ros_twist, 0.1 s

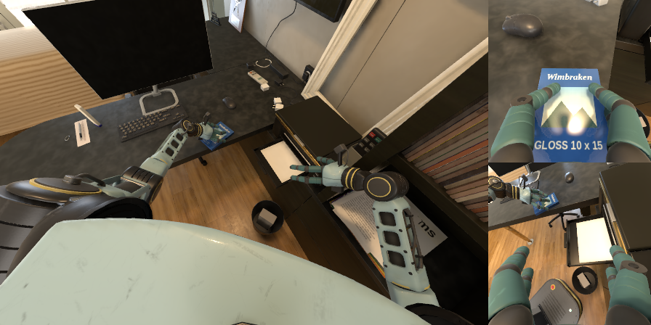R 440 -107 190, 39 64 -67, 67 -69 -27, 112, tips 19 -66 131, 19 66 131, -19 66 131, -19 -66 131. L 613 334 28, 66 -32 -68, -43 -90 0, 40, tips 19 35 134, 19 -21 133, -19 -61 131, -19 61 131. Camera 116 21 694, 47 16 -87, 31 -95 0

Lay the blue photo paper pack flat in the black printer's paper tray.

right_twist: {linear: {x: 0.000, y: 0.000, z: 0.000}, angular: {x: 0.00, y: 0.00, z: 0.00}}
right_gripper: {position: 0.112}
right_thumb: {thumb_x: 0.000, thumb_y: 0.000, thumb_z: 0.000}
right_index: {index_x: 0.000, index_y: 0.000, index_z: 0.000}
right_middle: {middle_x: 0.000, middle_y: 0.000, middle_z: 0.000}
right_ring: {ring_x: 0.000, ring_y: 0.000, ring_z: 0.000}
left_twist: {linear: {x: 0.002, y: 0.001, z: 0.068}, angular: {x: 0.00, y: 0.00, z: 0.00}}
left_gripper: {position: 0.088}
left_thumb: {thumb_x: 0.000, thumb_y: -0.010, thumb_z: -0.002}
left_index: {index_x: 0.000, index_y: 0.000, index_z: 0.000}
left_middle: {middle_x: 0.000, middle_y: 0.018, middle_z: -0.001}
left_ring: {ring_x: 0.000, ring_y: -0.019, ring_z: -0.001}
